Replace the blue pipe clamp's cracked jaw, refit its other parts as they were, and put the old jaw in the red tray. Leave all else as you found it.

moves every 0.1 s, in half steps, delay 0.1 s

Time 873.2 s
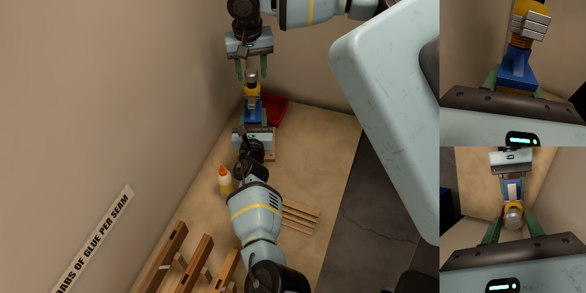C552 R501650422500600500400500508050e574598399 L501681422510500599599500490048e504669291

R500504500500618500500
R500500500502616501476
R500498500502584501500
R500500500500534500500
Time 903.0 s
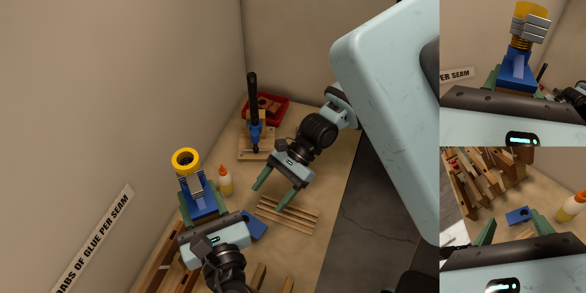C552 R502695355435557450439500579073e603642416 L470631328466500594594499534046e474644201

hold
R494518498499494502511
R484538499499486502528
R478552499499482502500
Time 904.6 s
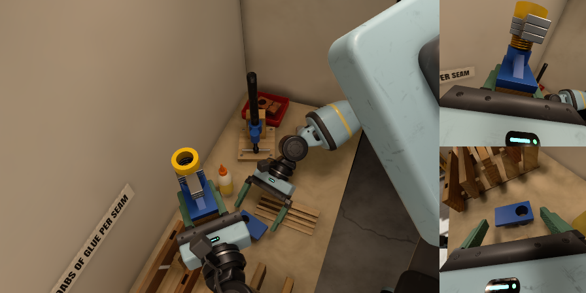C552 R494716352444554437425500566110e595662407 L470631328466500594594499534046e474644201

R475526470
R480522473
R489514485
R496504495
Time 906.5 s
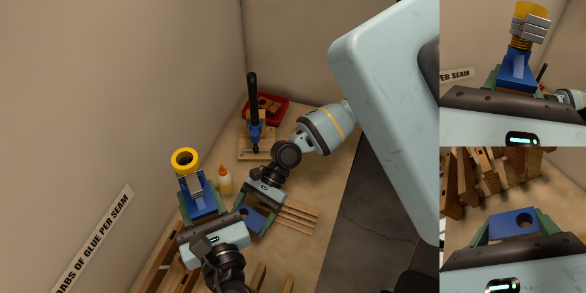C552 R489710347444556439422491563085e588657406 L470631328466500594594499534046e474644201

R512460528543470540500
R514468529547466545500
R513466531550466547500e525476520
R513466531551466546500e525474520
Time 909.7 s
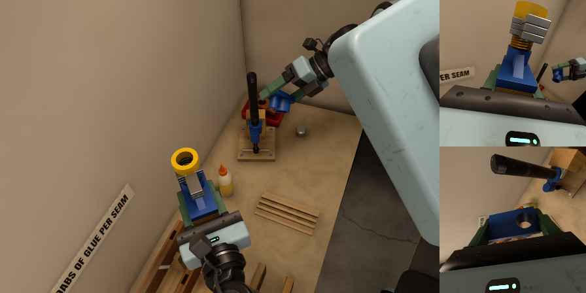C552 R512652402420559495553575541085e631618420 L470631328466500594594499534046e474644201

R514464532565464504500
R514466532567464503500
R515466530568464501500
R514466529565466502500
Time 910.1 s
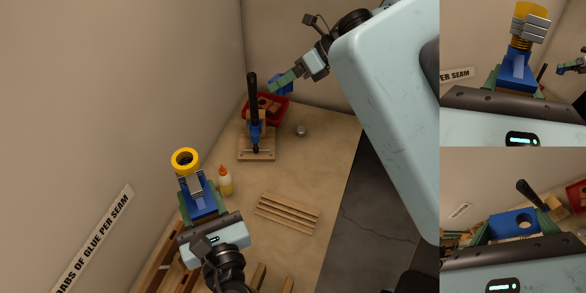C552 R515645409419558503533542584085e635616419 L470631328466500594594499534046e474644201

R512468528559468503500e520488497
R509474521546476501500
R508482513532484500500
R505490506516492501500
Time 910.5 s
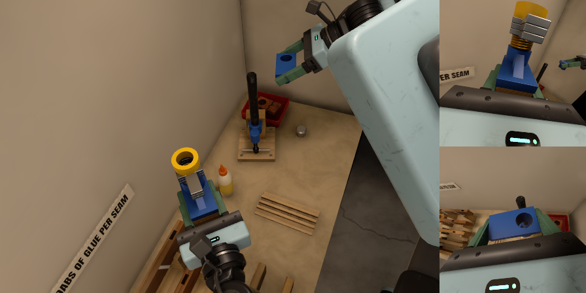C552 R518638414417555509513503599085e639614418 L470631328466500594594499534046e473644201

hold
hold
R501498498500500500500
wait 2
R477498501
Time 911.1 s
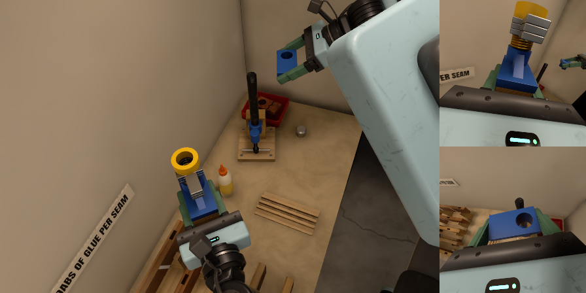C552 R518638415417555509512500599085e639614418 L470631328466500594594499534046e473644201

R454498502
R445498505
R445498505
R445498505
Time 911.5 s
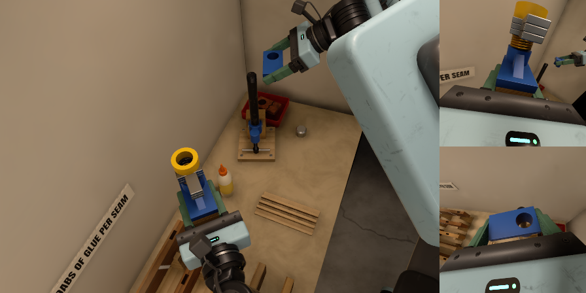C552 R506638416417555509511500599085e628612419 L470631328466500594594499534046e473644201

R446496504
R454498502e455486498
R464504502
R482508502
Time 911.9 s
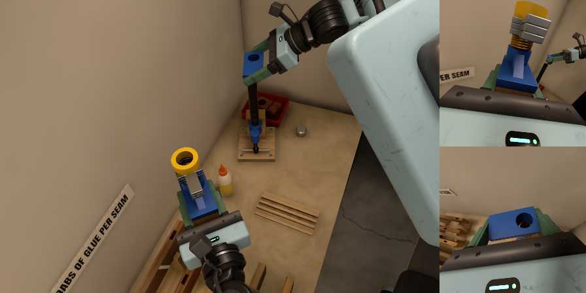C552 R497638417417555509512500599085e620611419 L470631328466500594594499534046e473644201

R494512501
R500516500
R501522498
R501528498
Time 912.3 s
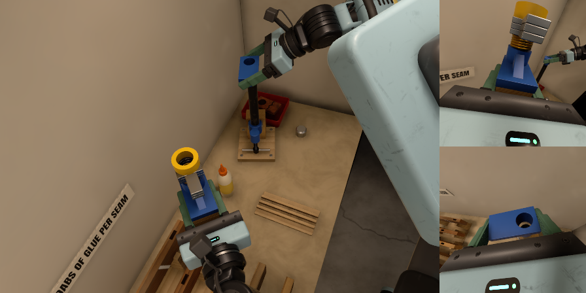C552 R495642417417555510512500599085e617611419 L470631328466500594594499534046e474644201

R503534500
R498552499
R498566499
R500574497
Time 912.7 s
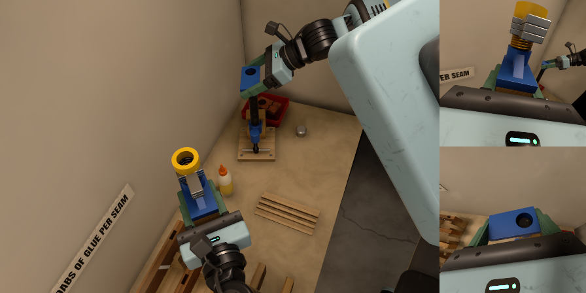C552 R495652417417555510512500599085e617615419 L470631328466500594594499534046e474644201

R498576499
R498576499
R498574499
R498574499
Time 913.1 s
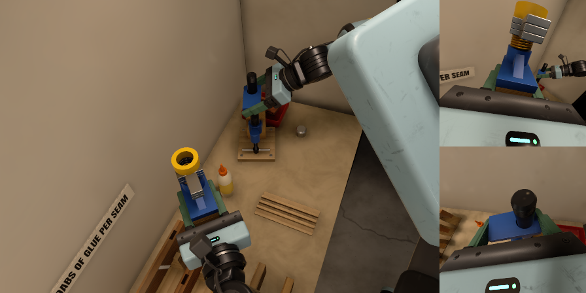C552 R495671417417555510512500599085e615625420 L470631328466500594594499534046e474644201

R498572499499500502500
R498564499
R498554499
R500542497
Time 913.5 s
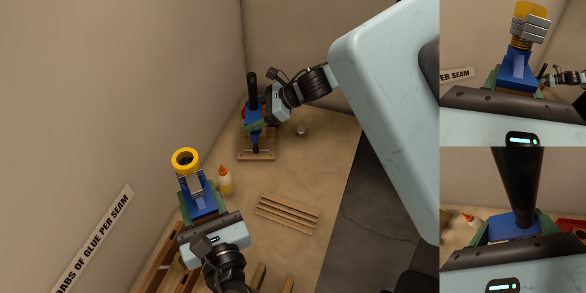C552 R495684417417555510512500599085e614632420 L470631328466500594594499534046e474644201

R500530497
R500514497
hold
hold
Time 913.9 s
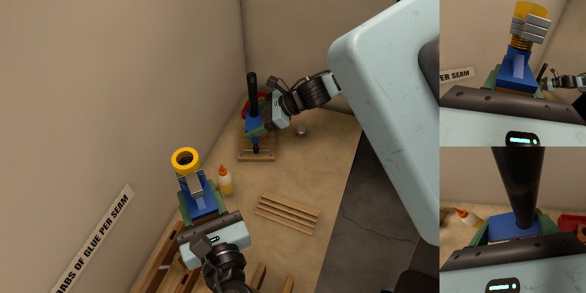C552 R495690417417554510512500599085e613637419 L470631328466500594594499534046e474644201

R500500497500500500525 L506500519500502500500
R504498498 L512502538500506500500
R523488499 L519502557500508500500
R544474499 L522502567500508500500
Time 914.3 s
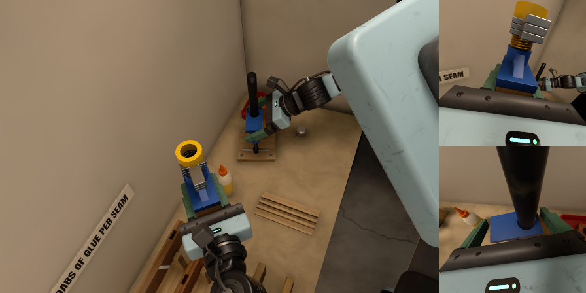C552 R497689416417554510512500599110e615636419 L472632335470501595595499530046e471646209

R558470501495504497500 L526502574500510500500
R560478501490510490489 L526502577502510501500e486512578
R555500509478522482500 L525502579503510500500e491508579
R551522518466534476482 L525502579501510498500
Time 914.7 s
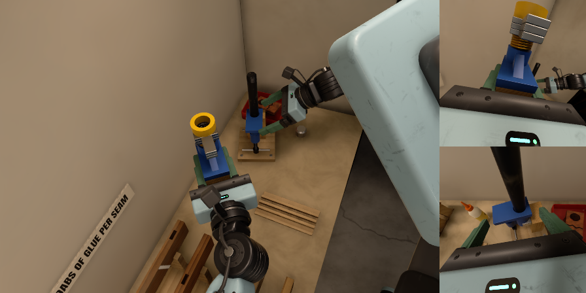C552 R508684417420559511518505598099e624632420 L477633350476500597597500524046e469649222

R547538523457542470500 L525504579500510500500
R546546525455546466489 L528504578500512500500
R544546524456550465500 L526504577500512500500
R546544522460552467495 L525502579502510501500
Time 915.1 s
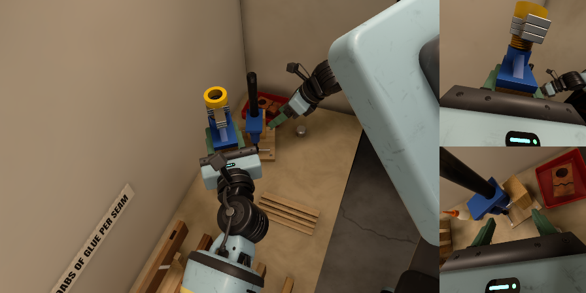C552 R518693422440579512552527581077e626630420 L483634368484501599599499516046e468651240

R544544524464554468500e477494501 L525502579503510500500e510496573
R546544525468558465497 L526504577501510498500
R546542525474560464500 L525504576500510500500
R546542525478560462496 L525502576500510500500
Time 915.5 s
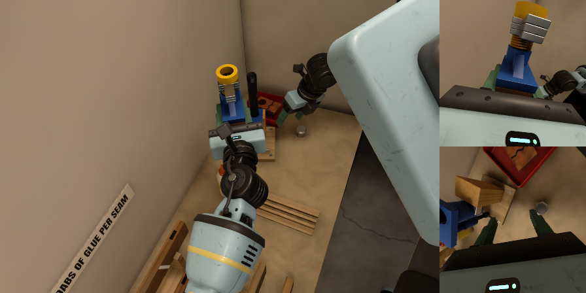C552 R528703427467594509587527542069e621630420 L489636386492500600600499508046e471650256

R544538521481558465500 L526502577500512500500
R539534518483554469500 L525502579500512500500
R531528515488542475500 L525504576501510498500
R522518511493528483500 L526504574501510498500
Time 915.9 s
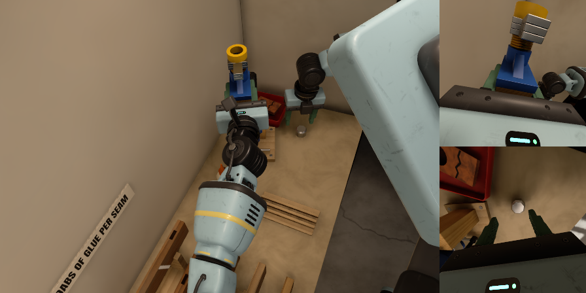C552 R538712432496600502600504496065e612633419 L495637406502501600600499498046e478647276

R511508505497514490500 L522502569500510500500
L521500561500508500500
R501500498500500500500 L517500546501506498500
L511500532503504500500
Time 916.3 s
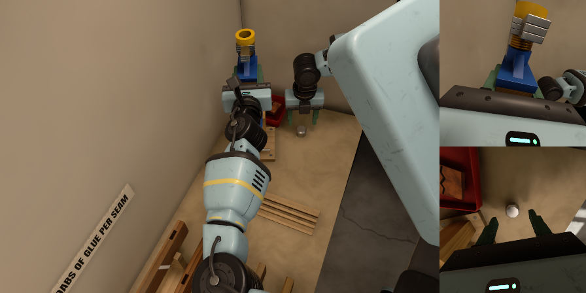C552 R540713433500600500599500489065e611633419 L499638419508501600600499492046e484643286

L503498517
R498498499 L499498504500500500500
hold
hold
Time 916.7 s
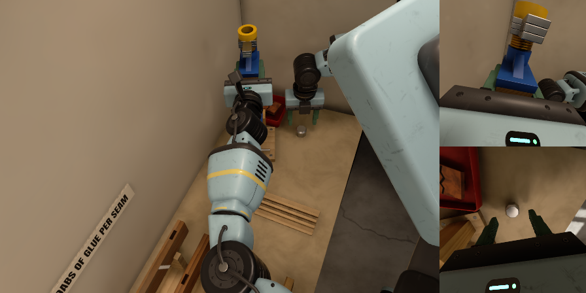C552 R540713433500600500599500489065e611633419 L500638422509500600600499491046e487642290

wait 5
L500498500
hold
hold
hold
L501506498
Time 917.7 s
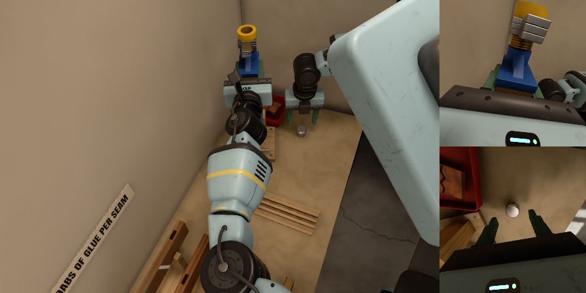C552 R540713433500600500599500489065e611633419 L500638422509500600600499491046e487642290

L503516500
L503524500
L501526498
L501528498
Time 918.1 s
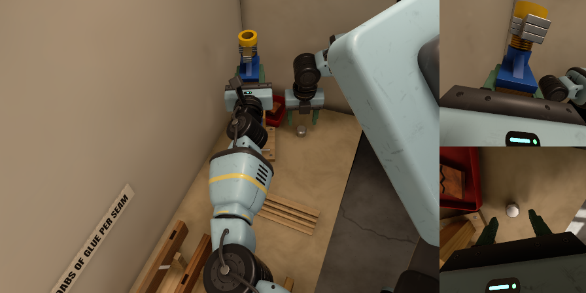C552 R540713433500600500599500489065e611633419 L500644422509500600600499491046e488647290

L501530498
L498532499
L500530500
L497532500
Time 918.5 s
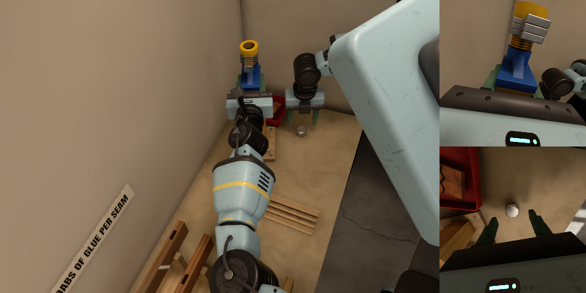C552 R540713433500600500599500489065e611633419 L501651422509500600600499491046e490652290

L498532499
L498532499
R500502500 L498532499
R500518500e494500498 L498532499
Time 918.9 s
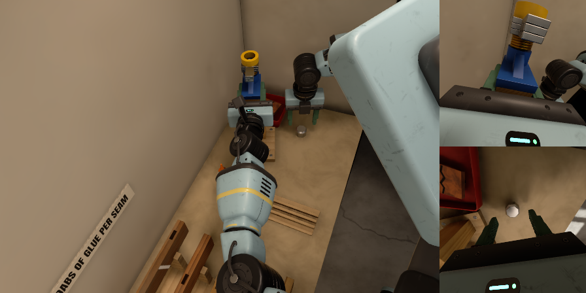C552 R540713433500600500599500489065e611633419 L501658422509500600600500491046e493657290

R498534499 L498532499
R498538499 L499530502
R501538498 L499532502
R500534500 L498530499
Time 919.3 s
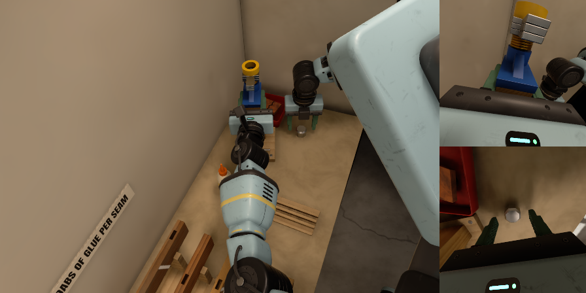C552 R540720432500600500599500489065e609635419 L501665422509500600600499491046e495661290

R500532500500500500461 L498534499
R498518499 L498534499
L498538499
L498536499
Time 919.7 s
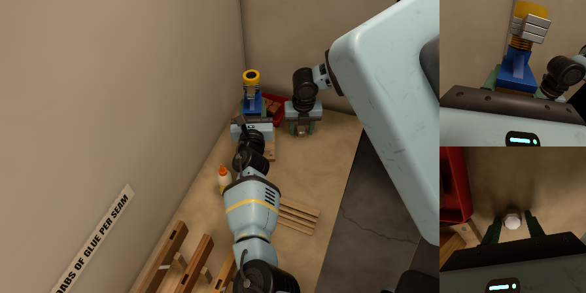C552 R540725433500600500599500489042e607638418 L501673422509500600600499491046e499665290

L498532499
L500524500
L500520500
L500510500
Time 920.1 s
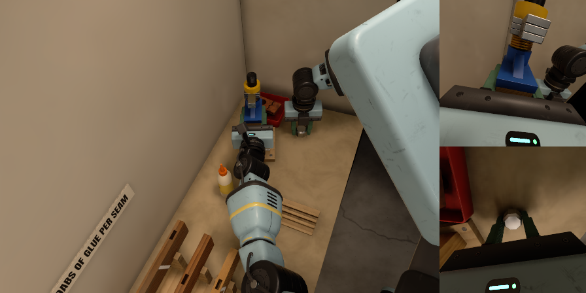C552 R540725433500600500599500489037e607638418 L501680422509500600600499491046e503669291

hold
hold
R500474500 L498500499498500499534
R500446500
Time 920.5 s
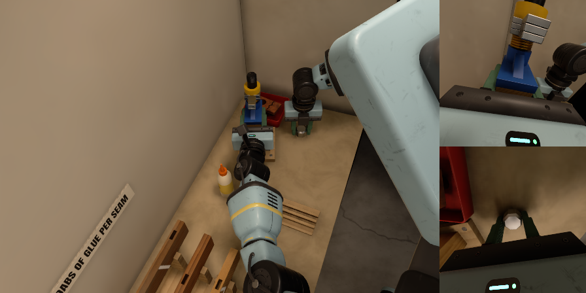C552 R540725432500600500599500489037e607638418 L501680422509500600600499491046e503669291

R497424500500496500500
R497414498498492499500e513458506 L501502496
R491396499500484500500e508450506 L498498479
R488386496500476500500e503452502 L494490459496500502500
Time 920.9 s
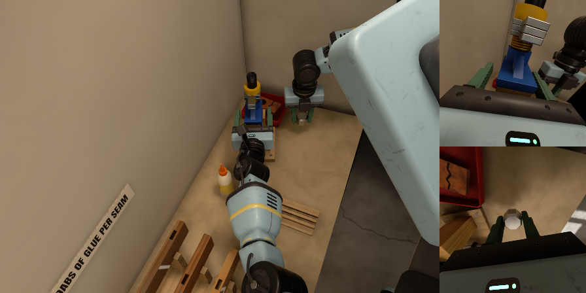C552 R539707432500600500600500494037e610631419 L500680421509501600600499491080e502669290

R485380494500474500500e500454500 L494470442486500502500
R483380496501474498500e497454498 L497456434479502502500
R485382497500474497500e486452495 L498454430472502502500
R485380497498474499500 L496450429469502503500e412364455
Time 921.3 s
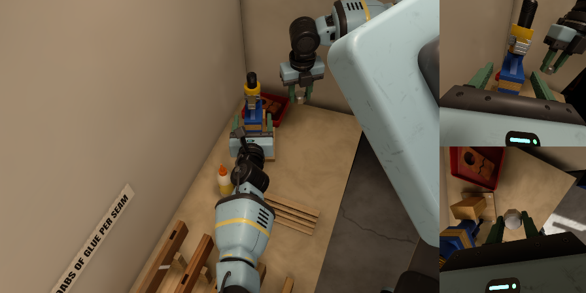C552 R535677431500600500599500516037e610618419 L499672406509516598600500491080e482658275

R483382496500474500500 L495450428469502503500e428348459
R482384495500474500500 L493454427469502503500e449344462
R474392492501472498500 L493450427469502503500e469338464
R462408488501472498500 L495450431471500504500e490338469
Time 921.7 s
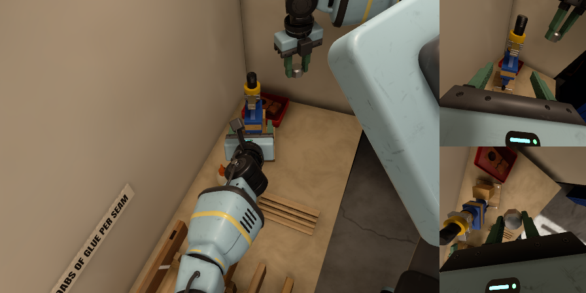C552 R530652430500600500593500537037e605607416 L497662389509538592600499491080e470626266

R439438482500474500500 L496462443476500503500
R418460477500474500500 L496472461482502502500
R408484474500476500500 L495486479
R405498472500478500500 L497492493497500500500
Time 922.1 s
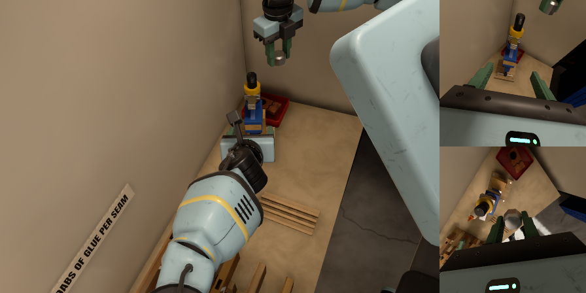C552 R514642425501600499584500554037e586603409 L496655380508550586600500491080e472604262

R423504478500482500500
R445502484502488501500
R475500494500494503500
R494500498 L502500501
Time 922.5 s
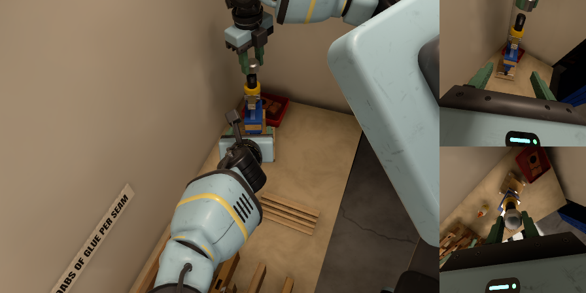C552 R501642422500600500578500563037e573604401 L496655380508550586600500491080e472604262

hold
hold
hold
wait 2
R500500503
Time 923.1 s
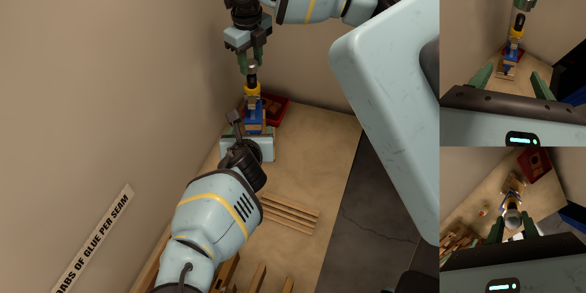C552 R501642422500600500578500563037e573604401 L496655380508550586600500491080e472604262

hold
hold
hold
R496508499
R494518501
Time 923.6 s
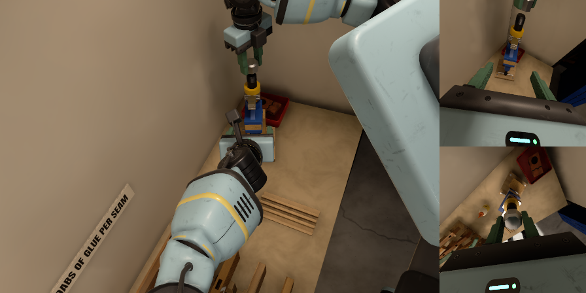C552 R501642422500600500578500562037e573604401 L496655380508550586600500491080e472604262

R497522500
R498518499
R500518500
R500518500
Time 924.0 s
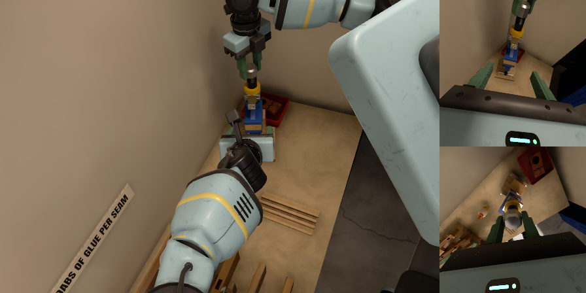C552 R501647422500600500578500562037e573607402 L496655380508550586600500491080e472604262

R500512500
R497506500
hold
hold
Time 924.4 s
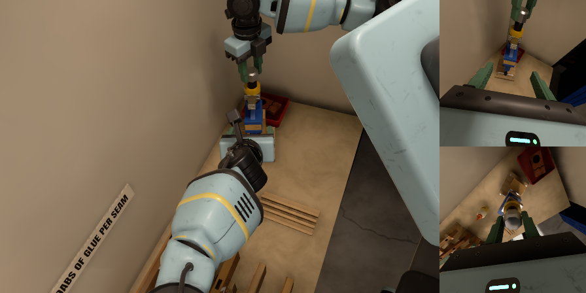C552 R501649422500600499578500562037e574607402 L496655380508550586600500491080e472604262

R497502500502548501500e500492500
R497502500502596501500
R497502500502612501500
R497502500502614501500e500494500
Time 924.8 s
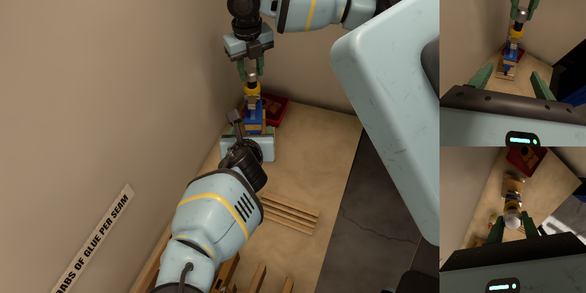C552 R501649422500600499598500522037e574606402 L496655380508550586600500491080e472604262

R497502500502616501500
R496502502503616500500
R496502502502616501500e497492498
R494502501502616501500
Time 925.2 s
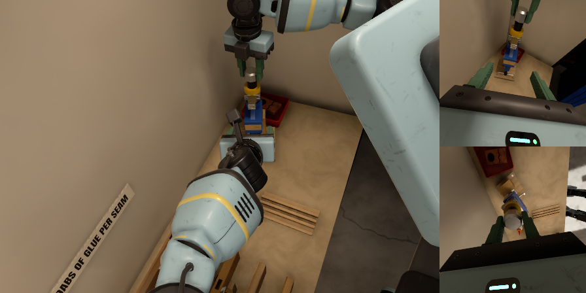C552 R501649422500600500573500431037e574605402 L497655380508550586600500491080e472604262

R494502501502614501500
R494502501502614501500
R496502502502616501500e498492499
R496502502502616501500
